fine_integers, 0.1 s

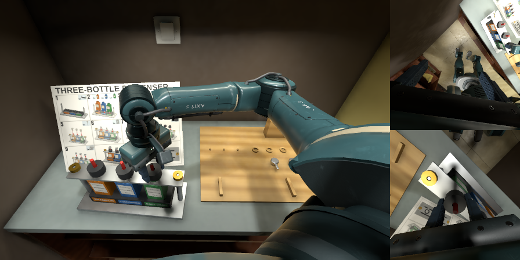R 399 -126 150, 1 0 -100, -30 96 0, 41. L 331 253 542, 0 0 -100, 0 -100 0, 110. Base. Head -35 41. Camera 98 -49 549, 61 -43 -66, -58 -82 0
39904,-12584,14971,-4680,30994,-10,4112,33085,25298,54207,31413,11,3,11000,0,0,0,-6136,7211

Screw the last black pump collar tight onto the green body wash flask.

39948,-12511,14885,3496,31094,59,3597,33099,25309,54209,31414,10,1,11000,3,12,4,-6113,7200
